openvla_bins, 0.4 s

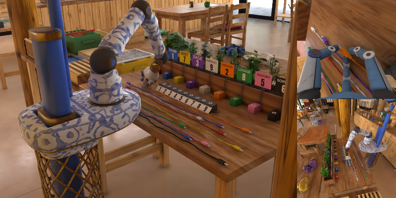R -21 -91 1971, -37 52 77, 48 82 -32, 23, tips 0 -30 147, 12 7 147, -12 7 147. Base. Camera 1505, -4 -92 -38

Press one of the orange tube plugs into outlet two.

129 127 126 167 116 155 33 128 128 128 127 127 128 130 127 128 128 128 128
